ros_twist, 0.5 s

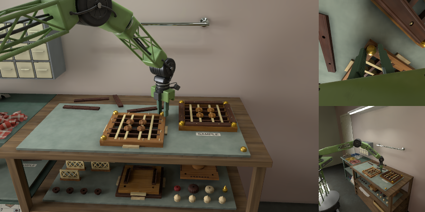R 1094 85 36, 0 0 -100, 2 -100 0, 32. Base. Camera 274 -727 625, 63 65 -42, 71 -70 -1

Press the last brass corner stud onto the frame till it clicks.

twist: {linear: {x: 0.009, y: -0.106, z: 0.057}, angular: {x: 0.00, y: 0.00, z: 0.00}}
gripper: {position: 0.032}
cmd_vel: {linear: {x: 0.000, y: 0.000}, angular: {z: 0.000}}
